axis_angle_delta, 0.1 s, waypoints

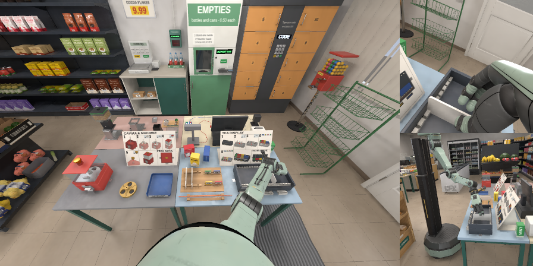R 684 -460 118, 28 1 -96, 14 -99 4, 20, tips 20 37 148, 31 77 150, 9 76 150, -13 49 74. Base. Head 6 43. Camera 113 8 975, 73 7 -68, 10 -100 0

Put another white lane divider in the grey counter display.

position: 2.4 9.4 5.3; rotation: 0.71 0.52 0.49 0.1; gripper: 2.4; thumb: 0.0 -0.2 0.0; index: 0.0 0.1 0.0; middle: 0.0 0.2 0.0; ring: 0.0 -0.1 0.6
base: 0.0 0.0 0.1
head: 0.0 0.1
